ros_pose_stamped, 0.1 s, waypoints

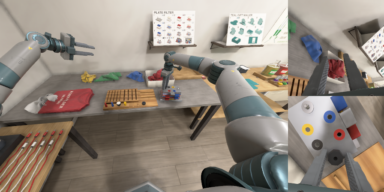R 739 -422 116, 0 0 -100, -54 84 0, 42. L 906 92 416, 57 -74 -35, -3 -45 89, 34. Base. Head -18 41. Camera 137 -27 613, 72 -24 -66, -31 -95 0
right_pose: {position: {x: 0.7388, y: -0.4221, z: 0.1159}, orientation: {x: 0.283, y: -0.959, z: 0.000, w: 0.001}}
right_gripper: {position: 0.0417}
left_pose: {position: {x: 0.9063, y: 0.0916, z: 0.4160}, orientation: {x: 0.809, y: 0.145, z: 0.264, w: 0.504}}
left_gripper: {position: 0.0343}
base: {forward: 0.0000, left: 0.0000, turn_left: 0.000}
head: {pan: -0.319, tilt: 0.712}

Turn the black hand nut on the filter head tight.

right_pose: {position: {x: 0.7399, y: -0.4229, z: 0.1167}, orientation: {x: 0.518, y: -0.855, z: 0.002, w: -0.002}}
left_pose: {position: {x: 0.9065, y: 0.0923, z: 0.4156}, orientation: {x: 0.812, y: 0.142, z: 0.265, w: 0.500}}
base: {forward: -0.0007, left: 0.0001, turn_left: 0.001}
head: {pan: -0.312, tilt: 0.711}
